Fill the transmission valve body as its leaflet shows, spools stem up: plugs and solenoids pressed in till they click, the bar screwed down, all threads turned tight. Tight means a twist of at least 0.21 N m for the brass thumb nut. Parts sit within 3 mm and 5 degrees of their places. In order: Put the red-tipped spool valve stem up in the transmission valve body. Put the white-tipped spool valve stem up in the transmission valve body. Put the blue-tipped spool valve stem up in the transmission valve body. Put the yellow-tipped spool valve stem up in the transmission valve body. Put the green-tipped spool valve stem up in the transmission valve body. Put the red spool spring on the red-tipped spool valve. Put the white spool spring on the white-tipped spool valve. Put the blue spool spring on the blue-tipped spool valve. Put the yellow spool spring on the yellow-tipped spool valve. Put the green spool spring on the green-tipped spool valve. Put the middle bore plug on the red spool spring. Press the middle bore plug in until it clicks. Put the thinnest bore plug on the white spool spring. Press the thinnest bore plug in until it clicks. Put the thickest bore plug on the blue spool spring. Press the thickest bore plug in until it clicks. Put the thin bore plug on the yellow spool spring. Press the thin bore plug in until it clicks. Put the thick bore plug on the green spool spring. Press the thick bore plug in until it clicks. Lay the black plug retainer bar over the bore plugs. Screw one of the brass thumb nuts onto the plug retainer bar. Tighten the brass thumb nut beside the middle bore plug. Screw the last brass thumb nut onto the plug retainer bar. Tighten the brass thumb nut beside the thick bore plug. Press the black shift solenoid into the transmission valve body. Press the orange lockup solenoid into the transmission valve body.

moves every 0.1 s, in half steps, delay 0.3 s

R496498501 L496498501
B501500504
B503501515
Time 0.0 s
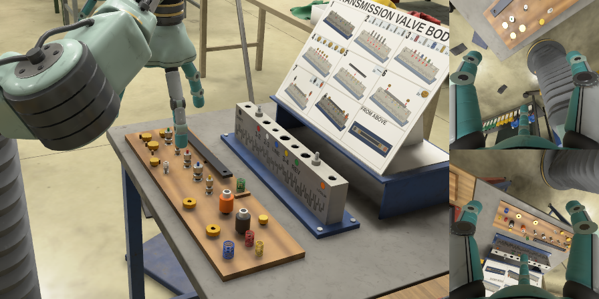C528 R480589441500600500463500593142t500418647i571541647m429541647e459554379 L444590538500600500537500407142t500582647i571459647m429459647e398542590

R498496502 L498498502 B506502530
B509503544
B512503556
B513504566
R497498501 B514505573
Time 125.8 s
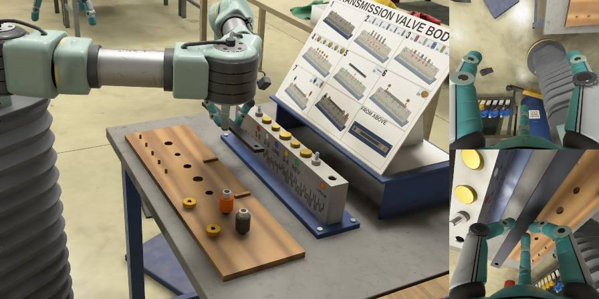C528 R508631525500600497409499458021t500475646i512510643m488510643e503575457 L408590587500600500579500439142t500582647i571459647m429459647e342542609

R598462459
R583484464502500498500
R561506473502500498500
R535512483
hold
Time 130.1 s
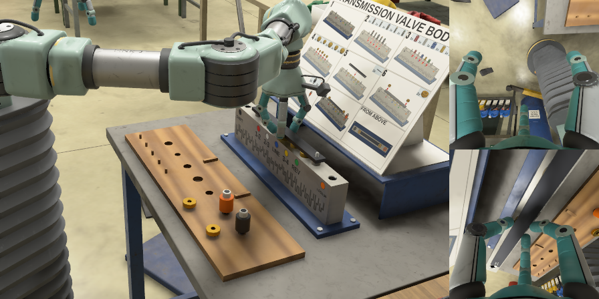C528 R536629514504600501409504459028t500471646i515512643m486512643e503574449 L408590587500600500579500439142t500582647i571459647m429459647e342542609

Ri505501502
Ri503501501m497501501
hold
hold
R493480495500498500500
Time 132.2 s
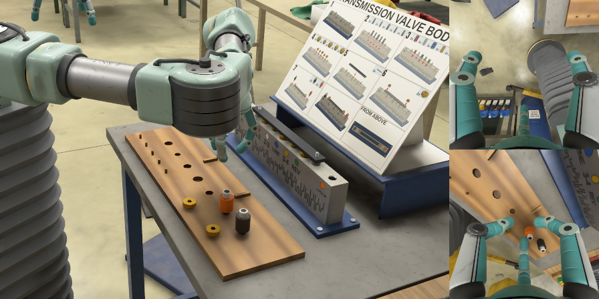C528 R504630490502600501579499439040t500472647i524514646m475514646e494572419 L408590587500600500579500439142t500582647i571459647m429459647e342542609

R442528456498422502500
R460520471500458502500
hold
hold
hold
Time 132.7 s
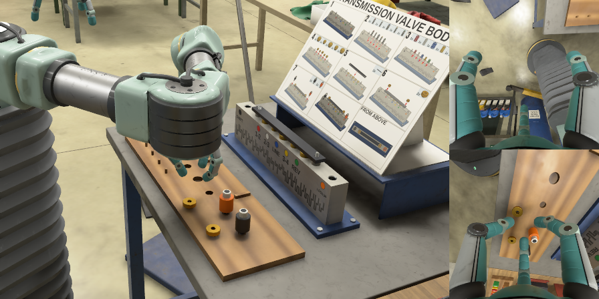C528 R490636479501600500597499524040t500472647i524514646m475514646e488575408 L408590587500600500579500439142t500582647i571459647m429459647e342542609

hold
R498516500
R496534499
R496558499
R496568501t500504500i497498500m503498500
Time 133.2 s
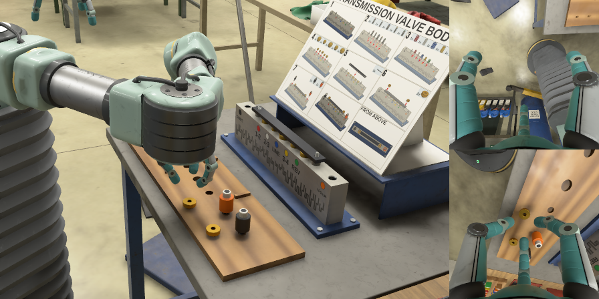C528 R488637477500600500595500532040t500472647i524514646m475514646e487575407 L408590587500600500579500439142t500582647i571459647m429459647e342542609

R498564502t500505500i491495500m509495500
R498550502500500500500t500505500m506497500
R498528500t500505500i496498500m504498500
R496512499t500505500i498499500m503498500
Rt500503499i496498498m505497498
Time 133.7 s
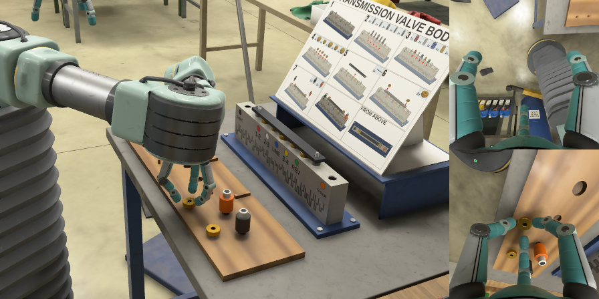C528 R488649477500600500595500532030t500476647i519511647m480511647e488576408 L408590587500600500579500439142t500582647i571459647m429459647e342542609

Rt500506497i491495496m510494496
Rt500506497i490494495m511494495
Rt500509496i488493494m512493494
R500486502m512493494
R503466509
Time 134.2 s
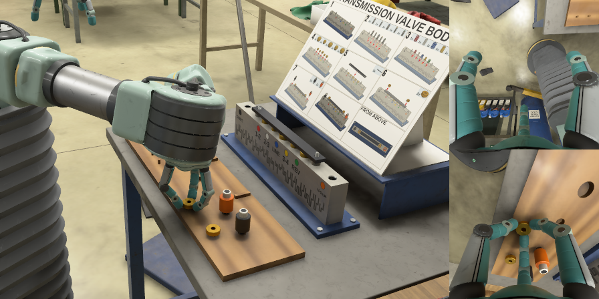C528 R488652478500600500595500532023t500479646i516509646m483510646e488577409 L408590587500600500579500439142t500582647i571459647m429459647e342542609

R514444528
R531432558
R547428586e545476586 Le502502500
R558430606
R563434615
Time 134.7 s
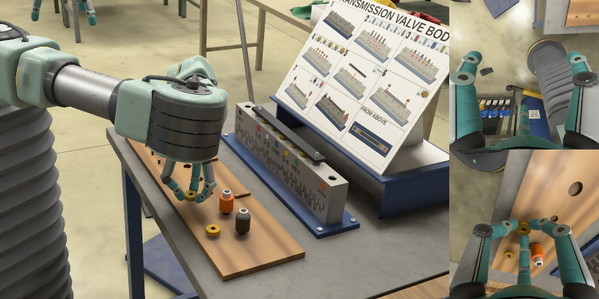C528 R489647480500600500595500532022t500480646i516509646m484510646e489576410 L408590587500600500579500439142t500582647i571459647m429459647e342542609

R564438619
R564442619
R564444619
R566448620
R566450622
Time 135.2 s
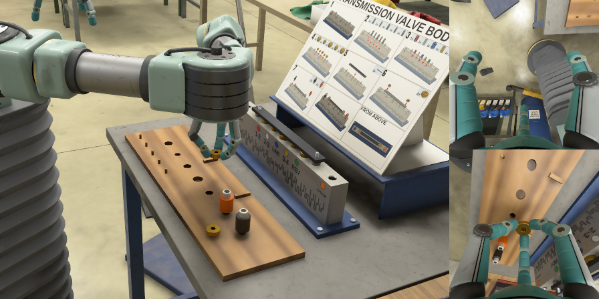C528 R502634502499600500595501532022t500480646i516509646m484510646e498571429 L408590587500600500579500439142t500582647i571459647m429459647e342543609

R568454624
R568460624t500510496i486494494m513492493
R560472611t500511495i485493493m515491492
R548488591t500513495i484492492m516490491
R531498560
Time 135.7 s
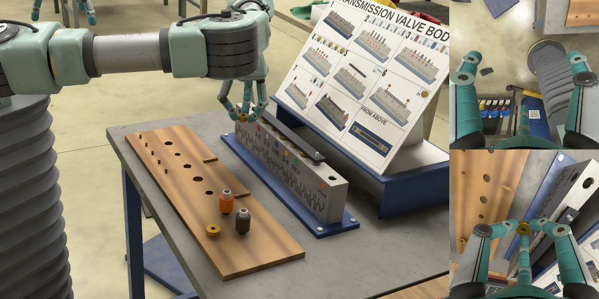C528 R517624527499600500595501532022t500480646i516509646m484510646e502565455 L408590587500600500579500439142t500582647i571459647m429459647e342542609

R517502531
hold
hold
hold
hold
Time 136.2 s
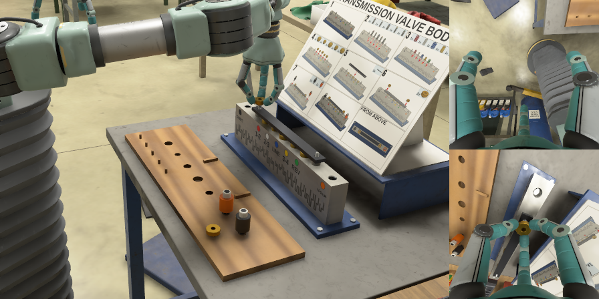C528 R526622542499600500595501532022t500480646i515509646m484510646e501562475 L408590587500600500579500439142t500582647i571459647m429459647e342542609

R496498499
R496500501
R496504499
R496506499
R496508499
R496508499500508500500
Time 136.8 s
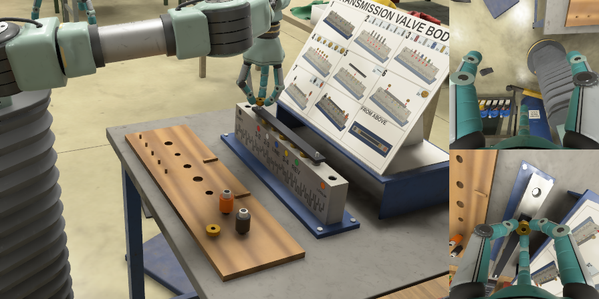C528 R526623542500600500595500532022t500480646i515509646m484510646e501563475 L408590587500600500579500439142t500582647i571459647m429459647e342542609

R498504498500548500500
R499502496500592500500
R499502496500628500500
R497502495498642500500
R497502495498648500500
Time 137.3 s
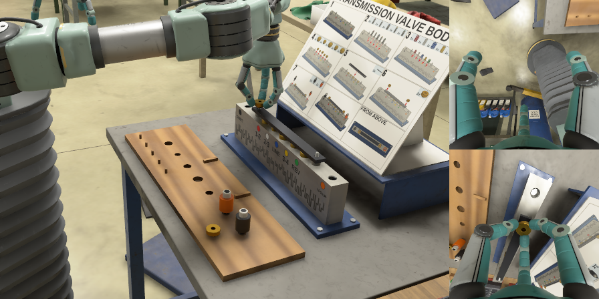C528 R526624542500600500598500520022t500480646i516509646m484510646e501564476 L408590587500600500579500439142t500582647i571459647m429459647e342542609

R497502495500648500500
R495502495500650500500
R495502495500648500500
R494502497498648500500
R494502497498648500500
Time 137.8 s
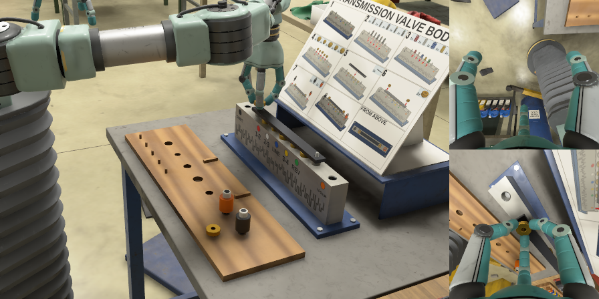C528 R526624542500600500570500429021t500480646i516509646m484510646e501566475 L408590587500600500579500439142t500582647i571459647m429459647e342542609

R494502497498650500500t500512494i483494492
R494502497500650500500
R494502497500650500500
R494502499500650500500i482493491m514489492
R494502499500648500500e500528514
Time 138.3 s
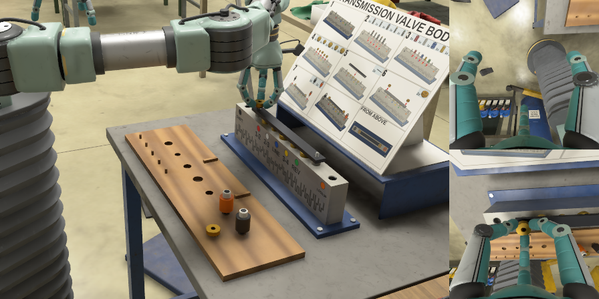C528 R525624542500600500474500403021t500480646i516509646m485510646e501569475 L408590587500600500579500439142t500582647i571459647m429459647e342542609

R494502499500648500500
R494502501500648500500
R496502501500650502500
R496502501500650502500
R496502501500648502500
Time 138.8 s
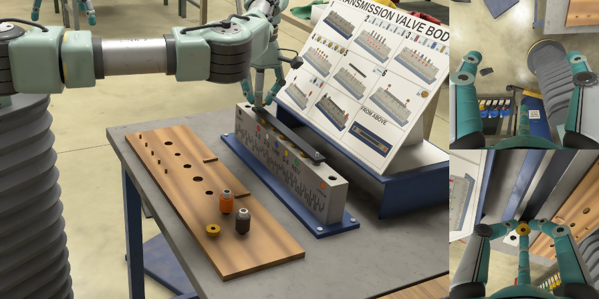C528 R525625542501600500403501474021t500480646i515509646m484509646e501574475 L408590587500600500579500439142t500582647i571459647m429459647e342542609

R498502502500648500500
R498502500500648500500e498512514
R498502500500650500500
R498502500500650500500e498500510
R498502500500650500500
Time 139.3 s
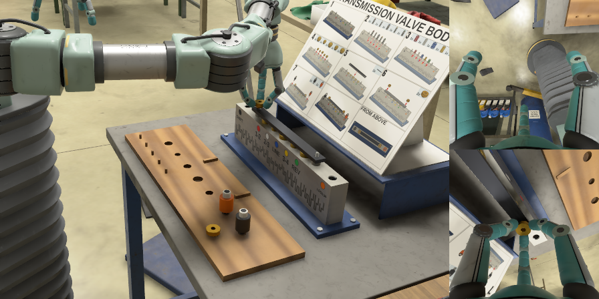C528 R525625542500600500429500570021t500480646i515509646m484509646e501578476 L408590587500600500579500439142t500582647i571459647m429459647e342542609

R498502500500642502500t500510496i488494494m512493494e498500512
R498502498500610502500t500503499i496498498m504497498
R498502498500566500500t500499500i501500500m499500500
R496502497500492500500t500498500i501501500m498501500
R496502497500428500500t500497500i502502500m497501500
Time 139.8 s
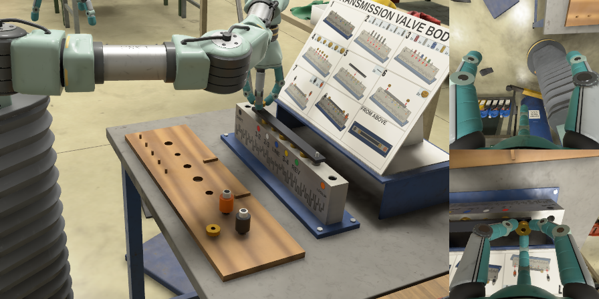C528 R525625542500600500524500597022t500480646i515509646m484510646e501579477 L408590587500600500579500439142t500582647i571459647m429459647e342542609

R496498497500382500500t500496500i503502500m497502500
R496496497500364500500t500496500i506503500m496502500
R496494497500358500500t500498500m497502500
R496494497500356500500t500499500i503502500
R496494497500356500500
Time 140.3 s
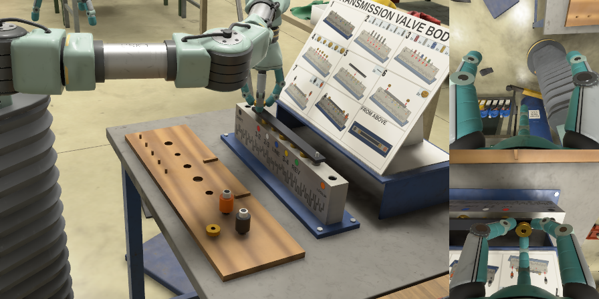C528 R525626542500600500499500600031t500475646i519511646m480512646e501577476 L408590587500600500579500439142t500582647i571459647m429459647e342542609

R496496499500356500500
R496496499500356500500
R496496499500356500500
R496496499500356500500
R496496499500356500500
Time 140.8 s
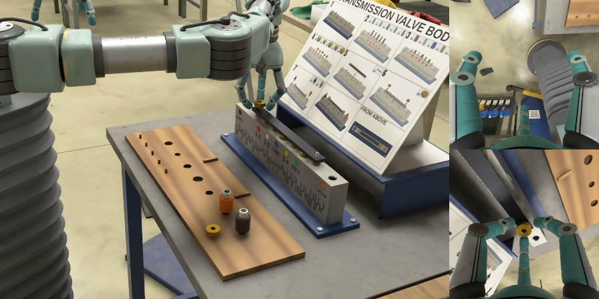C528 R525625542500600500414500552036t500474646i523513646m477513646e501572476 L408590587500600500579500439142t500582647i571459647m429459647e342542609

R496496499500356500500
R498496500502356500500
R496496497502356500500
R496496497500356500500
R496494497500356500500
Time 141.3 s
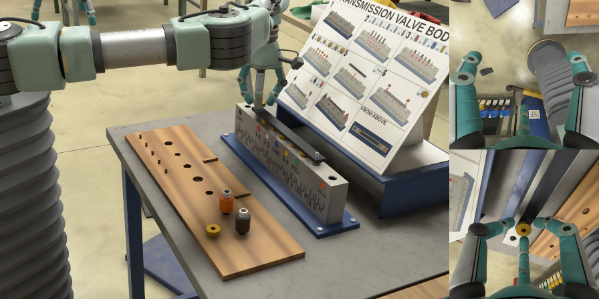C528 R525625542500600499411500454036t500474646i523514646m477513646e501568475 L408590587500600500579500439142t500582647i571459647m429459647e342542609

R498496500500358500500
R498494500500358500500
R498496500500356500500
R496496497500356500500
R496496499500356500500
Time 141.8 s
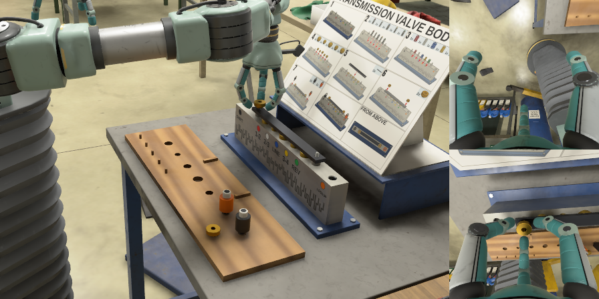C528 R525625542500600500493500400036t500474646i523514646m477513646e501565475 L408590587500600500579500439142t500582647i571459647m429459647e342542609

R496496497500356500500
R496496499500356500500
R498496500500356500500
R496496499500356500500t500504500i497498500m503498500
R498496500500356500500i496498500m504498500
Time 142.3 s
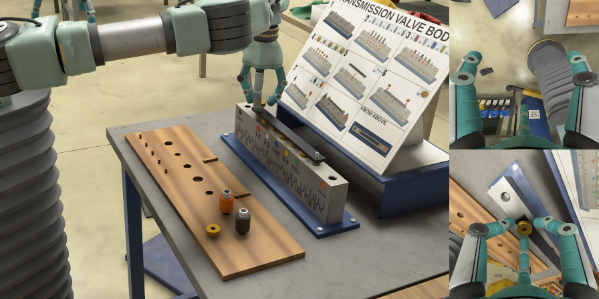C528 R525625542500600500581500442036t500474646i523514646m477513646e500562476 L408590587500600500579500439142t500582647i571459647m429459647e342542609

R496496499500364500500t500504500i496498500m504498500
R498496500500402500500t500504500i496498500m504498500
R496496499500446500500t500504500i496498500m504498500
Rt500501499i498499499m502499499
Rt500505497i493495496m507496496
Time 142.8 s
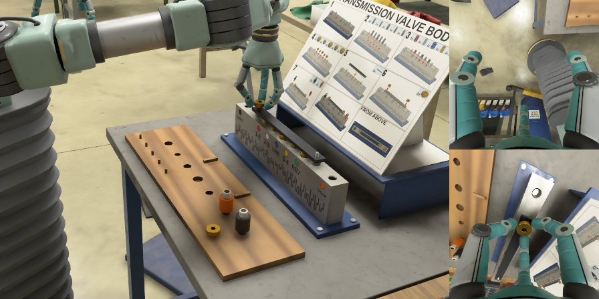C528 R525625542500600500593500537028t500478646i519512646m481511646e500559476 L408590587500600500579500439142t500582647i571459647m429459647e342542609

Rt500510495i488492493m513492493
Rt500511495i486491492m515491492
R496496497500524500500
R496494497500568500500
R496496497500612500500m514492493
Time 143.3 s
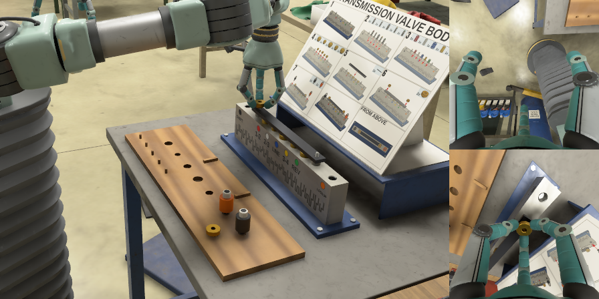C528 R525625542500600500587500550022t500481645i517510645m483509646e500559476 L408590587500600500579500439142t500582647i571459647m429459647e342542609

R496496499500636500500
R496496499500644500500t500507498i491496496m509495496e501520508
R496496499500646500500t500508497i489495495m510494495
R496496499500648500500t500510496i487494494m512493494
R496496499500648498500t500511495i486493493m514491492
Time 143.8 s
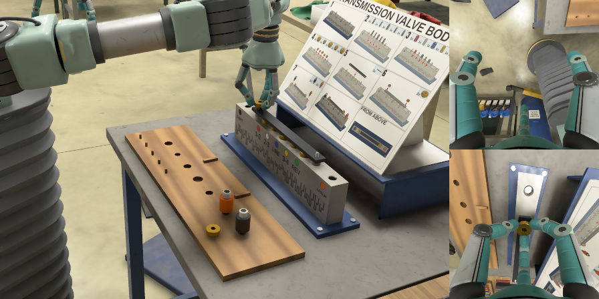C528 R525625542500600500600500493022t500481645i517509645m484510646e500560476 L408590587500600500579500439142t500582647i571459647m429459647e342542609

R496496497500648498500
R496496497500648498500
R496496497500648500500
R496496497500648500500
R496496497500646500500
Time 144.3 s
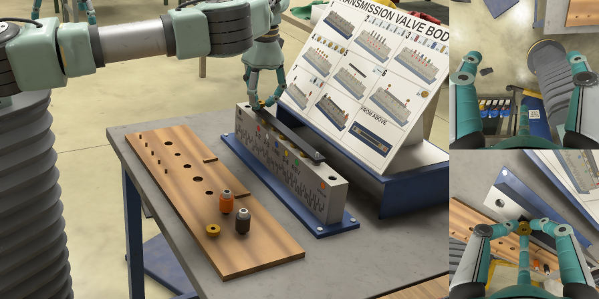C528 R525625542500600500544500410022t500481646i517510645m484509646e501563475 L408590587500600500579500439142t500582647i571459647m429459647e342542609

R496496497500646500500
R496496497500648500500
R496496499500648500500
R496496499500648500500
R496496497500648500500
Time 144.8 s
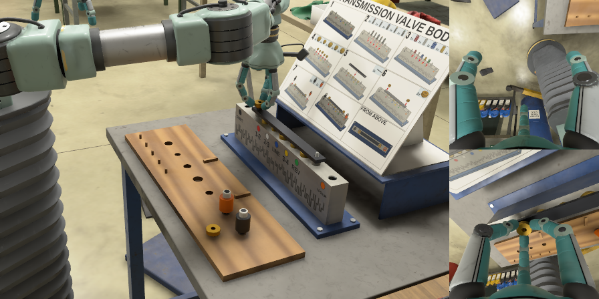C528 R525625542500600500445500416022t500481646i517509645m484509646e501566475 L408590587500600500579500439142t500582647i571459647m429459647e342542609

R496496497500648500500
R496496497498646500500
R496496497498646500500e498524514
R496496499500646500500
R496496497500648500500
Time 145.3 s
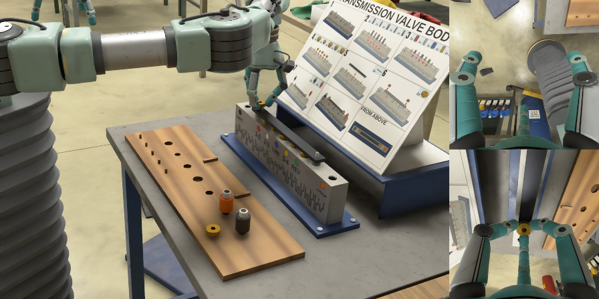C528 R525625542500600500400500506022t500481646i516510645m484509646e501569475 L408590587500600500579500439142t500582647i571459647m429459647e342542609

R496496497500648500500
R496496497500648500500
R496496499500648500500
R496496499500648500500
R496496497500646500500
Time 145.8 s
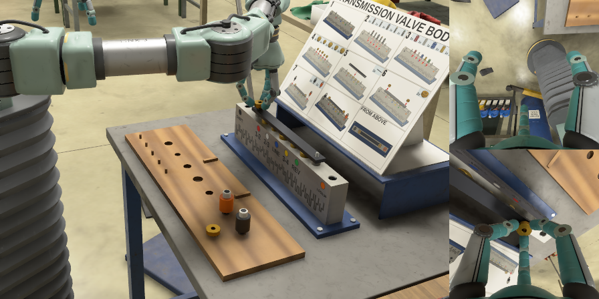C528 R525625542500600500454500589022t500481646i516510645m484509646e501574476 L408590587500600500579500439142t500582647i571459647m429459647e342543609

R496496497500626500500t500505498i493496497m507495497
R496496499500590500500t500499500i499500500m500499500
R496496499500528500500t500498500i501501500m499501500
R496496499500454500500t500497500i502501500m498501500
R496496499500398498500t500497500i503502500m497501500
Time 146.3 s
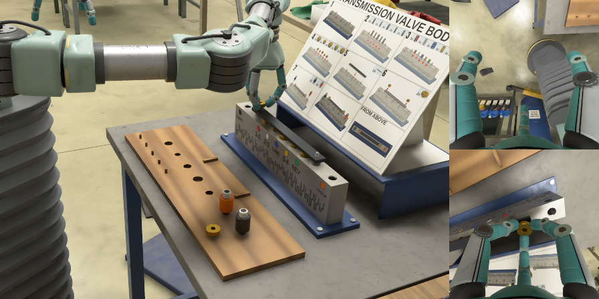C528 R525625542500600500550500587023t500481646i517510646m484510646e501578476 L408590587500600500579500439142t500582647i571459647m429459647e342543609

R496496499500366500500t500497500
R496496499500356500500m498501500
R498496500500354500500t500498500i502501500m498502500
R498496498500354500500m498502500
R496496497500352500500t500498500m498501500
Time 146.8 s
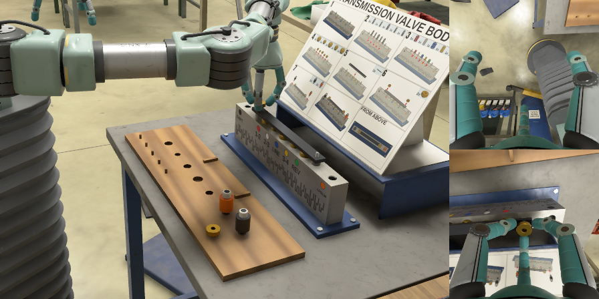C528 R525625542500600500508500600031t500476646i520512646m480511646e501576476 L408590587500600500579500439142t500582647i571459647m429459647e342543609

R496496497500352500500t500499500i501500500
R496496499500352500500t500499501
R496496499500354500500
R496496499500354500500
R496496499500352500500
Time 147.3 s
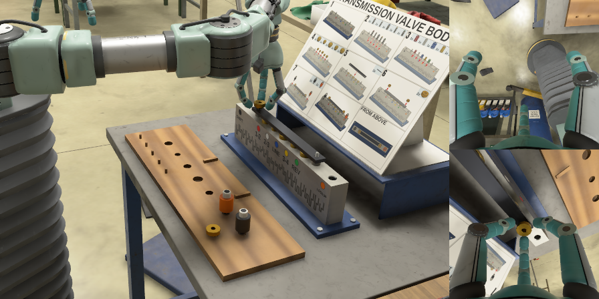C528 R525625542500600500418500557036t500474646i522513646m478513646e501572475 L408590587500600500579500439142t500582647i571459647m429459647e342543609

R496496499500352500500
R496498499500352500500
R496496499500352500500
R496498497500354500500
R498496498500354500500
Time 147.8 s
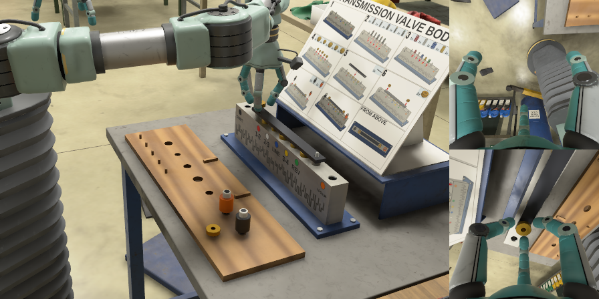C528 R525625542500600500409500458036t500474647i522513646m477513646e501567475 L408590587500600500579500439142t500582647i571459647m429459647e342543609

R496496497500354500500
R498496500500352500500
R496496499500352500500
R496498499500352500500
R498496500500352500500
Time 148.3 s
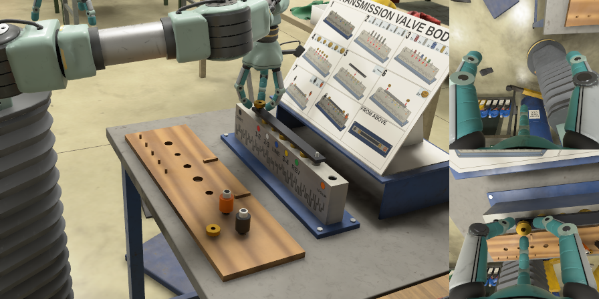C528 R525625542500600500491500400036t500474647i522513646m477513646e501564475 L408590587500600500579500439142t500582647i571459647m429459647e342543609

R498496500500352500500
R498496498500354500500
R496496499500354500500
R496496499500354500500t500505500i497498501m504498501
R496496499500352500500
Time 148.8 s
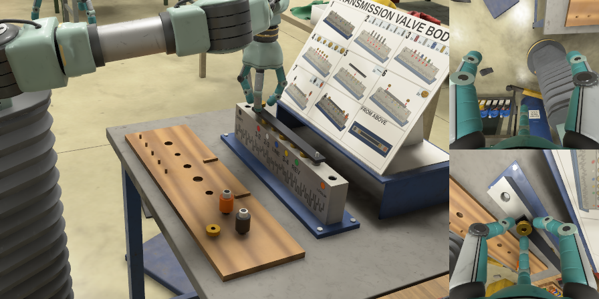C528 R525625542500600500582500442036t500474647i522513646m477513646e500561475 L408590587500600500579500439142t500582647i571459647m429459647e342543609

R498498500500376500500t500505500i496498500m504498500
R496496499500422500500t500505500i495497500m505497500
Rt500504499i494497498m506497498
Rt500508496i490494495m511494495
R496498497500498500500t500512494i485491491m516491491
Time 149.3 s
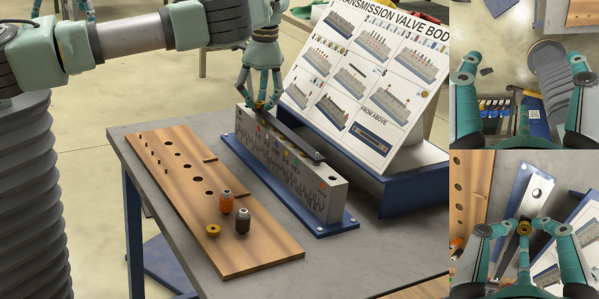C528 R525625542500600500593500536027t500479647i519511647m481511647e500559476 L408590587500600500579500439142t500582647i571459647m429459647e342543609

Rt500512494m516491491
R496496497500508500500i485491492
R496494499500546500500
R496496499500590500500
R496496499500624500500e502518511
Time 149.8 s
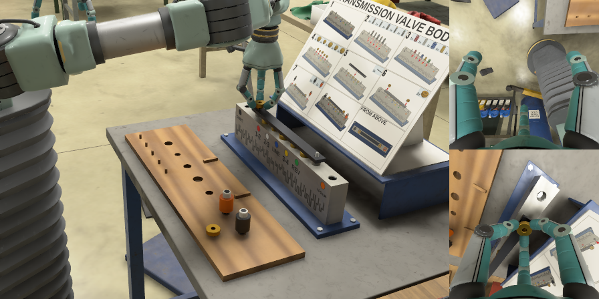C528 R525625542500600500590500544022t500481646i517510646m484510646e500559476 L408590587500600500579500439142t500582647i571459647m429459647e342543609

R496496497500640500500
R496496497500644500500
R496496497500646500500
R496496497500646500500
R496496497500646500500
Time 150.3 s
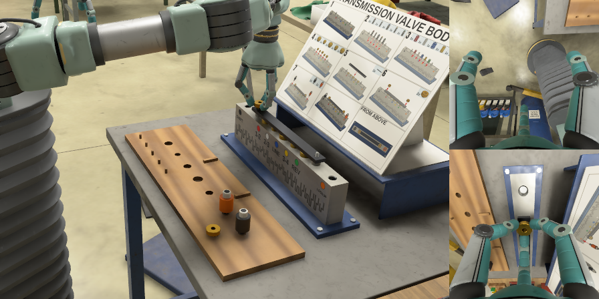C528 R525625542500600500597500477022t500481646i517509646m484510646e500561475 L408590587500600500579500439142t500582647i571459647m429459647e342542609

R496496497500646500500
R496496497500646500500
R496496497500646500500
R496496499500646500500m514490492
R496496499498644500500
